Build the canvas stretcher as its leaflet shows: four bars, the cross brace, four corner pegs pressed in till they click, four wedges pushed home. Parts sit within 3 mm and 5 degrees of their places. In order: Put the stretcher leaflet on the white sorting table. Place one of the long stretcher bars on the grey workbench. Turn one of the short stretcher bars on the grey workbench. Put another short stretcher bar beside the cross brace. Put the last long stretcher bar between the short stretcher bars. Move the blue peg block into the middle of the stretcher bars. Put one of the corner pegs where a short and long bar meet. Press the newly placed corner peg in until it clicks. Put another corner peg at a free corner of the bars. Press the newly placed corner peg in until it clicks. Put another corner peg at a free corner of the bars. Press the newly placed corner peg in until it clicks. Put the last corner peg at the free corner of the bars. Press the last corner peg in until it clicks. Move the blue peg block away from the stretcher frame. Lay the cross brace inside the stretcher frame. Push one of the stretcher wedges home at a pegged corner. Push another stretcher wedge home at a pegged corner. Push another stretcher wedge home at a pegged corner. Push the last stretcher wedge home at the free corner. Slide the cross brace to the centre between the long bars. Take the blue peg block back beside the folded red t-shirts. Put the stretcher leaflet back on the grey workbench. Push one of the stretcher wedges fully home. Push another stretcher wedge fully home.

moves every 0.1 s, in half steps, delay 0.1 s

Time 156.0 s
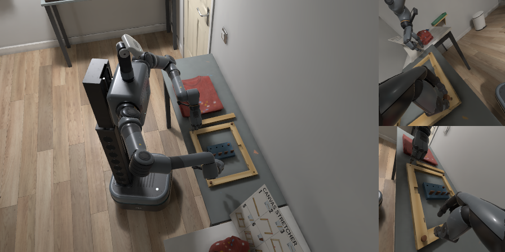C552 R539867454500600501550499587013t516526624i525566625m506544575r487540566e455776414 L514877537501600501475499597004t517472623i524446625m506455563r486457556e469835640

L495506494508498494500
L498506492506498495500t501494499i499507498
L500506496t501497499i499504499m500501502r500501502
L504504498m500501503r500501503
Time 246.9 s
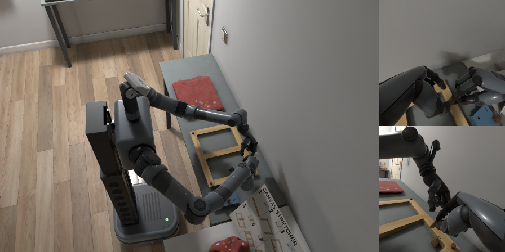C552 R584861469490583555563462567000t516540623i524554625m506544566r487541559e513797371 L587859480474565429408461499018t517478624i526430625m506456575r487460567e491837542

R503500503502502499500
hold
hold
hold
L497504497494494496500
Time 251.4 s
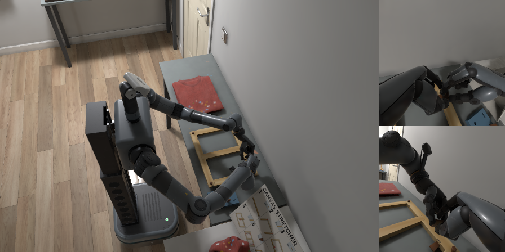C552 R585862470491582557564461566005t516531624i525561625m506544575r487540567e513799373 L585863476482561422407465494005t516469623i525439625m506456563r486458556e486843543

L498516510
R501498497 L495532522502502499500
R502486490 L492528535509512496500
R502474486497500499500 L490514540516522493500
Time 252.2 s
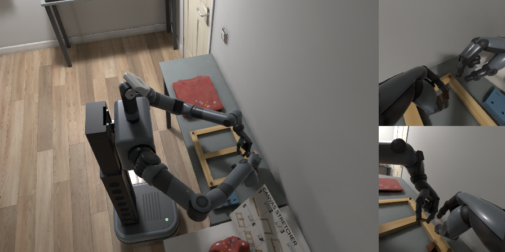C552 R586860471490587548559466573005t516531624i525561625m506544575r487540567e515795374 L581869489472574439405472510005t516469623i525439625m506456563r486458556e486840549

R512524545473482493500e542478562 L487502543521528488500
R512524545474482490500e539478566 L486500542520530486500
R511526543473482488500 L486502542520530486500
R509526544473482488500 L486502542520528486500
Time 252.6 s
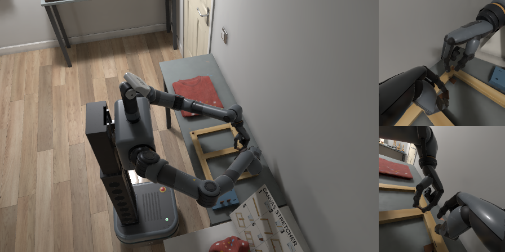C552 R589866480490595528546479586005t516531624i525561625m506544575r487540567e524791388 L578870499468586459406478527005t516469623i525439625m506456563r486458556e486837555

R510528546474482487500 L484504542519528485500
R511528543476482487500 L484504542517528484500
R510530542476484487500 L484502542516530482500
R508536536479486488500 L484502542516530482500
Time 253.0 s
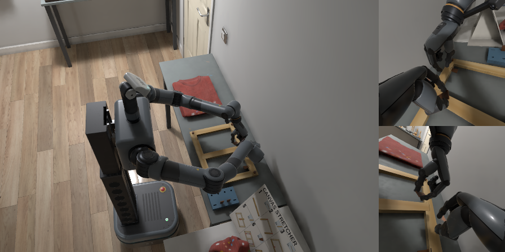C552 R592872489496600508532493595005t516531624i525561625m506544575r487540567e530791403 L575871510473594478411485544005t516469623i525439625m506456563r486458556e484836561

R504538523488492492500 L484504542513528481500
R501538506 L482504543511528482500
R501524497499500498500 L482502543511528480500
R500508500 L482504541510528478500
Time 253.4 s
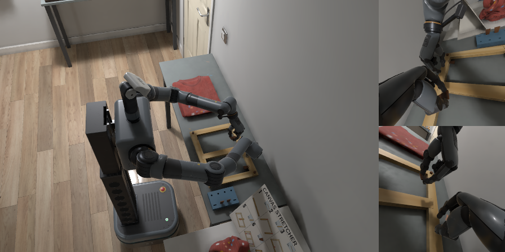C552 R593881493500600500527500596005t516531624i525561625m506544575r487540567e531794412 L572872520485599493421492561005t516469623i525439625m506456563r486458556e479835568

L482504543510528478500
L483504545508530479500
L483506545508530479500
L484508542508526479500
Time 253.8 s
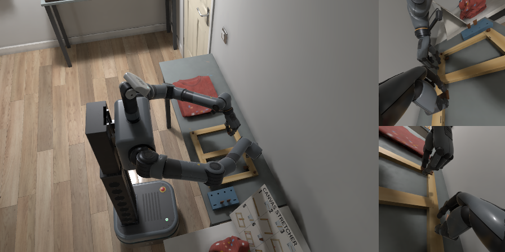C552 R593881493501600500526500596005t516531624i525561625m506544575r487540567e531795412 L569873530501600502436499577005t516469623i525439625m506456563r486458556e471834575

L485524535505522482500t504490497i499511496m500499500r500499500
L487542526503516488500
L493548514501510493500
L499544503
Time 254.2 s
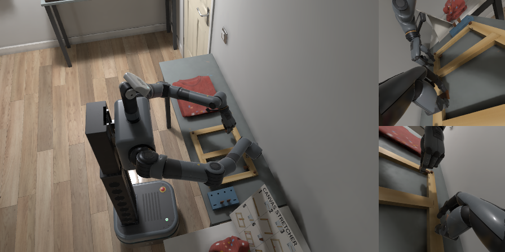C552 R593881493501600500526500596005t516531624i525561625m506544575r487540567e531795412 L566879537514599505449503586006t517469623i525439625m506455563r486457556e464835579

L502528499
L500510500
hold
hold
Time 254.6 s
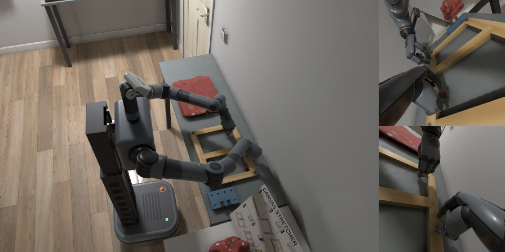C552 R593881493501600500526500596005t516531624i525561625m506544575r487540567e531795412 L566884537514599505450503586006t517469623i525440625m506455563r486457556e463837578

L500500500
hold
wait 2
R500508500500498500500 L501506506499498503500
R499516498 L502514510498498505500t501489498
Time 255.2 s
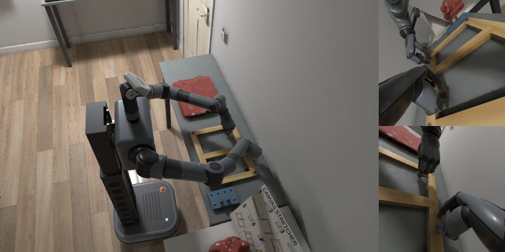C552 R593881493501600500526500596005t516531624i525561625m506544575r487540567e531795412 L566884537514599505450503586006t517469623i525440625m506455563r486457556e463837578

R500518500501498502500 L504516509
R503512501e501510511 L502514505
R500510500500498500500e500502509 L501508502
R499508498 L503502501
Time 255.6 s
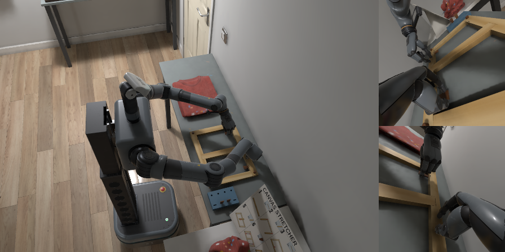C552 R593884493500600500525500597005t516531624i525561625m506544575r487540567e531798414 L567887539512599504449503586005t516469624i525440625m506455563r486457556e464837577

R499510498t500501500 L507500501
L510502502
Rt501500500 L510502502
L511500504
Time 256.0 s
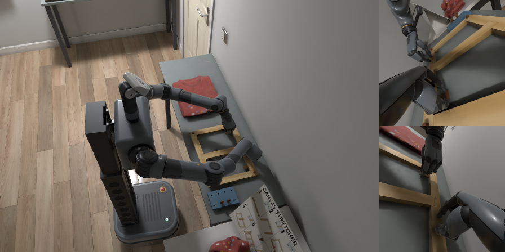C552 R593884493500600500525500597005t516531624i525561625m506544575r487540567e531798414 L568888539512599504449503586005t516469624i525440625m506455563r486457556e465836577

hold
hold
hold
Lt504489497
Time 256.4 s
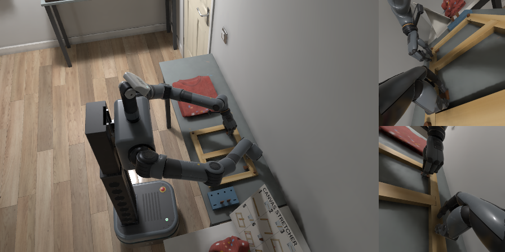C552 R593884493500600500525500597005t517531624i525561625m506544575r487540567e531798414 L569888540512599504449503586005t516469624i525440625m506455563r486457556e466836576

hold
hold
L505502502
L508502503
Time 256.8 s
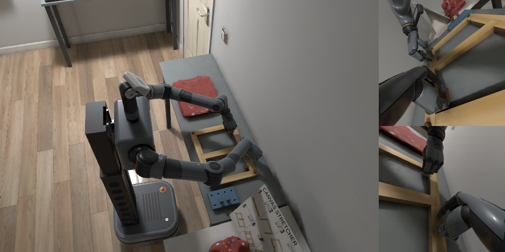C552 R593884493500600500525500597005t517531624i525561625m506544575r487540567e531798414 L569888540512599504449503586006t517469624i525440625m506455563r486457556e466836576

L510500502
L510500502
Rt500501500 L510502502
L508502503
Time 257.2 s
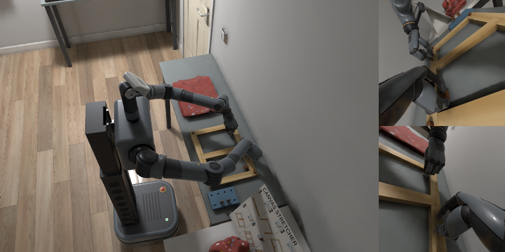C552 R593884493500600500525500597005t517531624i525561625m506544575r487540567e531798414 L571888540512599504449503586006t517469624i525440625m506455563r486457556e468836576

L508500503
L508500503
hold
L504502500
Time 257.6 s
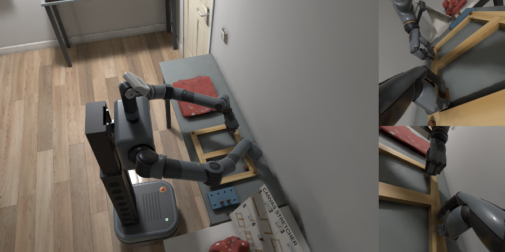C552 R593884493500600500525500597005t517532624i525561625m506544575r487540567e531798414 L572888541512599504449503586006t517469624i525440625m506455563r486457556e469835575

Lt501489497
hold
Rt501500499 Lt500492498i499508498
Lt501497499i500503499
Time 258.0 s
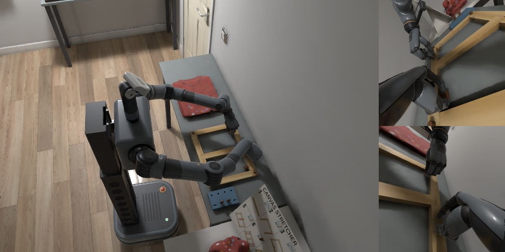C552 R593884493500600500525500597005t517532624i525561625m506544575r487540567e531798414 L572888541512599504449503586006t517469624i525440625m506455563r486457556e470835575

Lt501501500i500499500
Lt501501500i500499500
Rt500501500i500498499 Lt500502500i500498500
Rt500505499i500494498m500500497r500500497 Lt500503500i500498500
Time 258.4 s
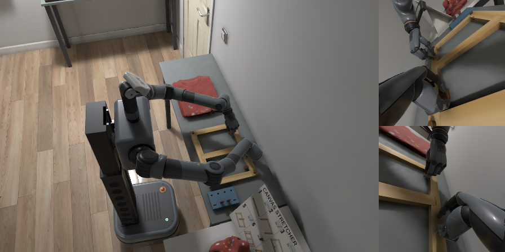C552 R593884493500600501525499597004t517532623i525560625m506544575r487540567e531798414 L573888541512599504449503586008t518471624i525438625m506455563r486457556e470835575

Lt500503500i500497500
Rm500500497r500500497 Lt500503500i500499500
Ri500499500m500500497r500500497 Lt500501500
Rt499497501i500506502m500500503r500500503
Rt499496502
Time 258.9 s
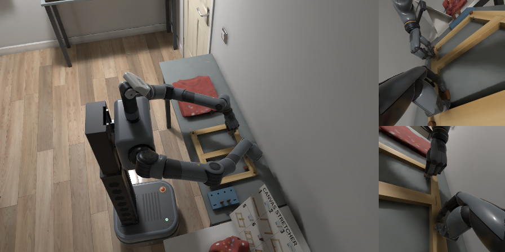C552 R593885493500600500525500597000t517535622i524555623m506544571r487540563e531798414 L573888541512599504449503586012t517474624i525436625m506455563r486457556e470835575

Rt499496502
Rt499496502i500503501
Rt499496501
Rt499496501
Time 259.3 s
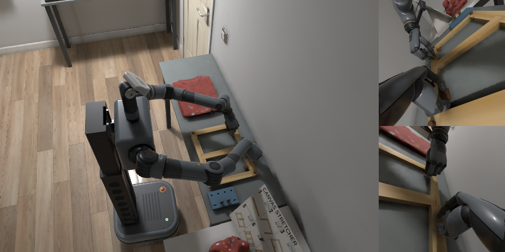C552 R593884493500600500525500597003t517533624i525561625m506544575r487540566e531798415 L572888541512599504449503586012t517474624i525436625m506455563r486457556e470835575

Rt499495501
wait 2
R498484496t499493501i500502500 L497476497t500506500i500495500m500501504r500501503
R498460495 L487448491m500500506r500501505
R493440484t500498500i500501500 L475432479504500494500t500503500i501495500m500500506r500501505
R479438468t501502499 L464434468508498488500m500500506r500501505
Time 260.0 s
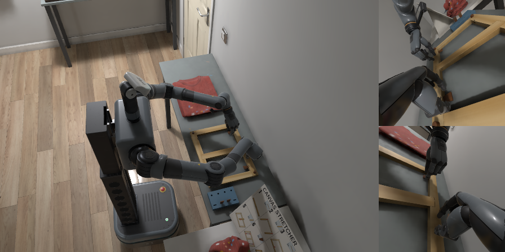C552 R593880493500600500525500597010t516527625i525562625m506544575r487540566e531795412 L572882540512599504449503586017t517478624i525432625m506456567r487458559e468834577

R465460443500498500500t501503499e489454432 L455452455512496479500m500501505r500501505
R456486423e480464421 L450476444519496474500m500501504r500501504
R454500413501498502500e471472417 L449488437522496470500t499499500
R453502412501496502500e465478419 L449488437521494469500r500501501
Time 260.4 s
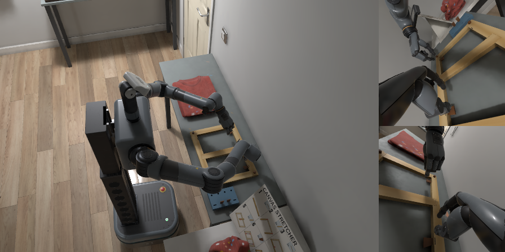C552 R586872481501600500524500597008t517529624i525563625m506544575r487540566e528785398 L563872531526595514447502585019t517478624i526430625m506456574r487459565e458836581

R451500412e461476423 L448486440521494469500
R449502411498498501500 L449488442521496469500
R449500411498496501500 L451488441521496469500
R449502413 L451490441522494470500
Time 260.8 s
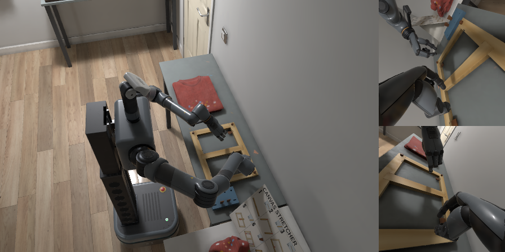C552 R575872462501600500522499598007t517529624i525563625m506544575r487540566e520780380 L552869518547583530444501583018t516477624i526430625m506456574r487460566e448844576

R454502413501498502500 L452490443523494470500
R453502412 L452490443523494470500
R452500414498496501500 L450492444523494470500
R449500413498496501500 L450492444523494470500
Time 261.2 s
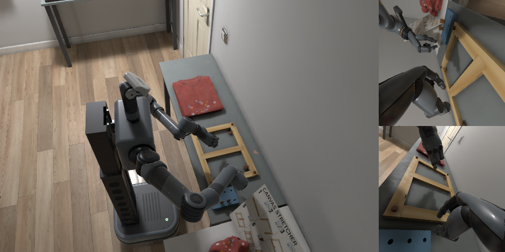C552 R565872442501600501521499598007t517529624i525563625m506544575r487540566e507778366 L542866506562564545441501581018t516477624i526430625m506456574r487460566e439853566

R452500414 L453492445524494471500
R456502419501498502500 L455492444524494471500
R465506439 L455492444524494471500e499516465
R478508462499498503500 L455492446524496471500
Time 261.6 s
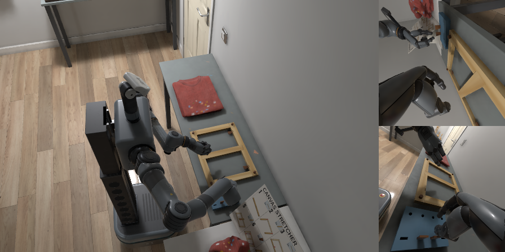C552 R554872424501600501519499598007t517529624i525563625m506544575r487540566e492775356 L531863493572540557438500578018t516477624i526430625m506456574r487460566e434858556

R490508483 L463492458518496476500
R498504492 L473496470512496483500
L486498484507498492500
L496498495504500498500
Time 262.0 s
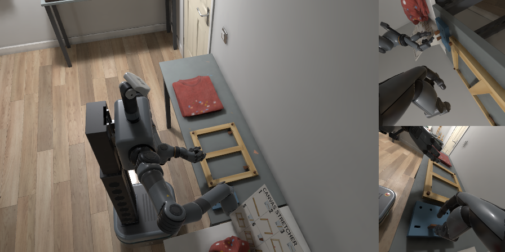C552 R551873418500600500518500598007t517529624i525563625m506544575r487540566e488774355 L523860484575519563435501576018t516477624i526430625m506456574r487460566e435860550

L500500500502500499500
hold
hold
hold
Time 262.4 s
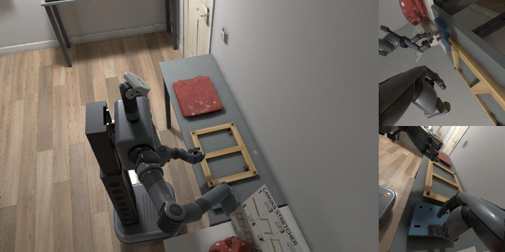C552 R551873418500600500518500598007t517529624i525563625m506544575r487540566e488774355 L522860483575516564435500576018t516477624i526430625m506456574r487460566e435861550

hold
hold
L500498500
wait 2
L498500501
hold
R500502500
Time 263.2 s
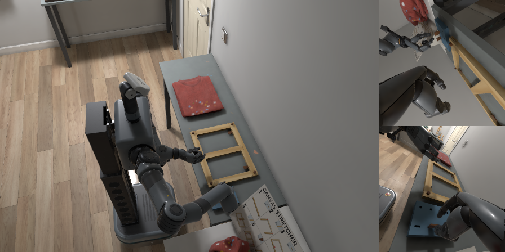C552 R551873418500600500518500598007t517529624i525563625m506544575r487540566e488774355 L522860483575516564435500576018t516477624i526430625m506456574r487460566e435861550

R500516500500498500500
R500530500e516506506
R500534500e516506506
R502528499499500498500e513508505
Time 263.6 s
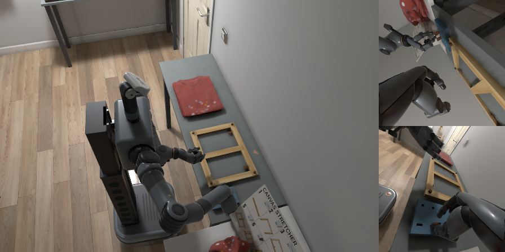C552 R551877418500600500517500599007t517529624i525563625m506544575r487540566e490775356 L522860483575516564435500576018t516477624i526430625m506456574r487460566e435861550

R499516498
R500504500
hold
hold
Rt500503500i500497500
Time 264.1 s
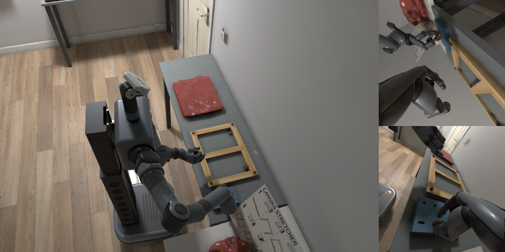C552 R551880418500600500517500599007t517529624i525563625m506544575r487540566e492776356 L522860483575516564435500576018t516477624i526430625m506456574r487460566e435860550

Rt500505500i499495500
Rt500505500i499494500
Rt500505500i499494500
Rt500505500i499494500
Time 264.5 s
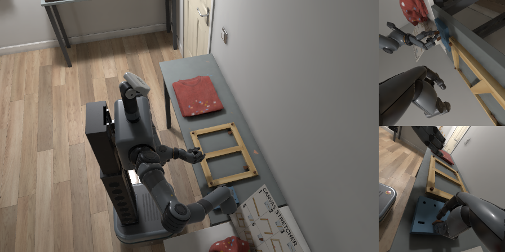C552 R551880418500600500517500599000t517534624i524557625m506544575r487540566e492776356 L522860483575516564435500576018t516477624i526430625m506456574r487460566e435860550

Rt500505500i499494500
Rt500505500
Rt501503499i500495498
Rt501507497i499492497m500500497r500500498
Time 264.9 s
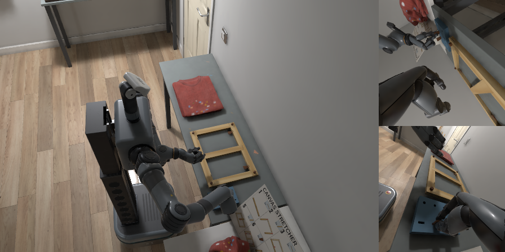C552 R551880418500600500517500599000t516537624i524552626m506544575r487540566e492776356 L522860483575516564435500576018t516477624i526430625m506456574r487460566e435860550

Ri500494497r500500497
Ri500496498m500500497r500500497
Rm500500497r500500497
R500498500
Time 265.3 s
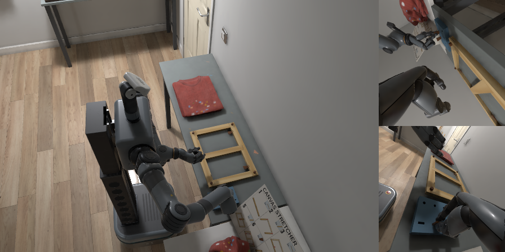C552 R551880418500600500517500599000t516536624i524550625m506544571r487540563e492776356 L522860483575516564435500576018t516477624i526430625m506456574r487460566e435861550

R500490500t502508498m500500497r500500497
R500482500
R500480500m500500497r500501497
R500478500
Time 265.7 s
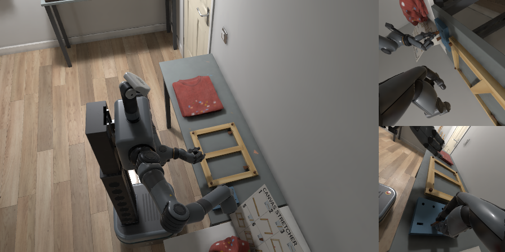C552 R551878418500600500517500599000t516536624i524550625m506544568r487540560e491775356 L522860483575516564435500576018t516477624i526430625m506456574r487460566e435860550

R498464501
R498450505
R497446521496508502500
R490454542492518506500
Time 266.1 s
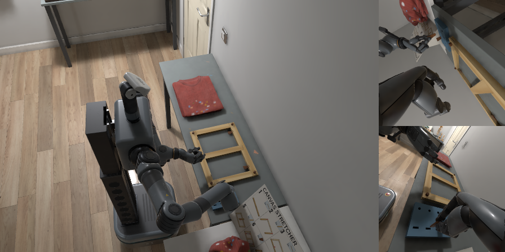C552 R551869419500600500518500598000t516536624i524549624m506544566r487541558e488773355 L522860483575516564435500576018t516477624i526430625m506456574r487460566e435860550

R490472560487526506500
R489492573485530507500
R487498578485532507500
R487498578485532507500
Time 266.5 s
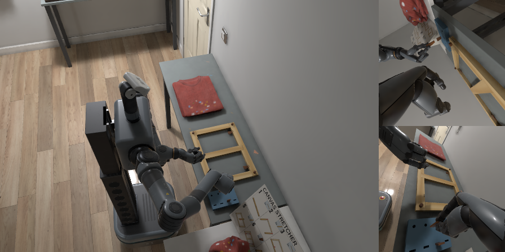C552 R548864432494599490536511592000t516536624i524549624m506544566r487541558e489771356 L522860483575516564435500576018t516477624i526430625m506456574r487460566e435861550

R487498578488532508500e555510530
R487496578488534508500
R487496578488534508500
R487498576488532508500t503509498i500498499m500500499r500501499
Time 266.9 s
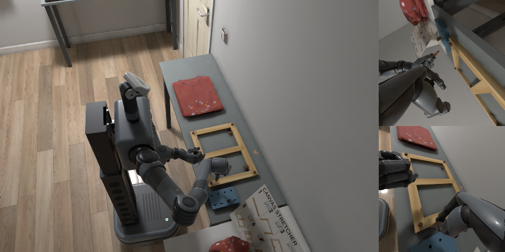C552 R545863449484597482557523579000t516536624i524549624m506544566r487541558e501774362 L522860483575516564435500576018t516477624i526430625m506456574r487460566e435861550

R488498576487532510500
R489498577490534511500
R489498577491534513500e559506576
R488498576491532513500
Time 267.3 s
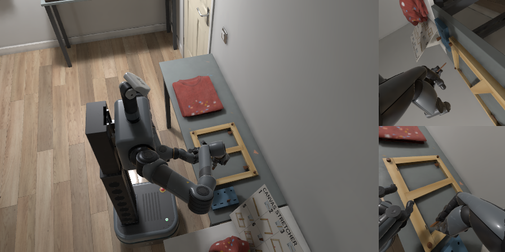C552 R542863466471594479572535560000t516536624i524550625m506544565r487542558e516778375 L522860483575516564435500576018t516477624i526430625m506456574r487460566e435861550

R488498574491530513500
R488498574491530513500 L503500503
R488498574492532512500 L513502509
R488498569492530512500 L523506520
